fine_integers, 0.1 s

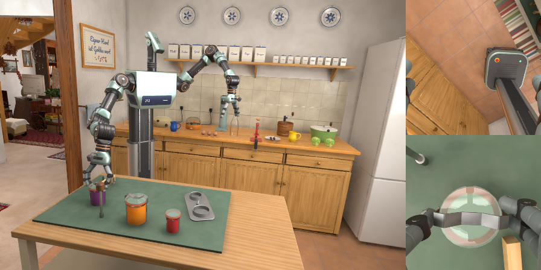R 546 -553 110, 13 -26 -96, -82 -58 4, 70, tips 0 -48 145, 12 35 146, -12 42 147. L 461 375 344, 0 0 -100, 0 -100 0, 126, tips 0 75 145, 12 -74 147, -12 -74 147. Base. Camera 1608 -878 604, -73 64 -24, 65 76 5
54594,-55343,10969,26185,-13472,3600,7008,0,-4841,14527,1152,3511,14645,-1152,4243,14686,46090,37465,34440,31401,-1,-25,12610,0,7515,14544,1151,-7408,14653,-1151,-7408,14653,0,0,0

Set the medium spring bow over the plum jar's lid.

54600,-55358,11165,26197,-13396,3545,7441,0,-5129,14528,1151,3862,14645,-1152,4511,14685,46073,37470,34444,31396,0,-8,12610,0,7515,14544,1151,-7410,14652,-1152,-7410,14652,16,-5,1
